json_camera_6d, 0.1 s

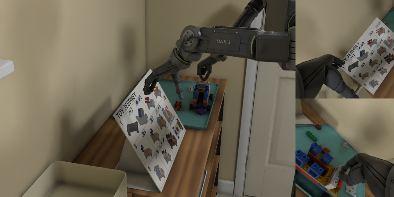R 266 -92 1833, 0 91 41, -97 -10 23, 0, tips 13 34 103, 18 41 104, 5 37 60, -9 33 54, -18 33 49. L 51 -16 1128, 1 91 41, 88 19 -44, 81, tips 13 10 103, 18 -89 104, 3 -90 105, -11 -90 102, -24 -88 86. Base. Camera 1570, -1 -91 -41
{"right": {"position": [0.266, -0.092, 1.833], "rotation": [-0.245, 0.398, -0.884, -0.970, -0.096, 0.225], "gripper": 0.000, "thumb": [0.013, 0.034, 0.103], "index": [0.018, 0.041, 0.104], "middle": [0.005, 0.037, 0.060], "ring": [-0.009, 0.033, 0.054], "little": [-0.018, 0.033, 0.049]}, "left": {"position": [0.051, -0.016, 1.128], "rotation": [0.477, -0.368, 0.798, 0.879, 0.189, -0.438], "gripper": 0.081, "thumb": [0.013, 0.010, 0.103], "index": [0.018, -0.089, 0.104], "middle": [0.003, -0.090, 0.105], "ring": [-0.011, -0.090, 0.102], "little": [-0.024, -0.088, 0.086]}, "base": [0.000, 0.000, 0.000]}

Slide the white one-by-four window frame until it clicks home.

{"right": {"position": [0.264, -0.088, 1.837], "rotation": [-0.245, 0.399, -0.884, -0.970, -0.096, 0.225], "gripper": 0.000, "thumb": [0.013, 0.031, 0.105], "index": [0.014, 0.047, 0.105], "middle": [0.005, 0.037, 0.062], "ring": [-0.009, 0.033, 0.055], "little": [-0.018, 0.033, 0.050]}, "left": {"position": [0.050, -0.017, 1.129], "rotation": [0.477, -0.366, 0.799, 0.879, 0.187, -0.439], "gripper": 0.081, "thumb": [0.013, 0.010, 0.103], "index": [0.018, -0.089, 0.104], "middle": [0.003, -0.090, 0.105], "ring": [-0.011, -0.090, 0.102], "little": [-0.024, -0.088, 0.086]}, "base": [0.000, 0.000, 0.000]}
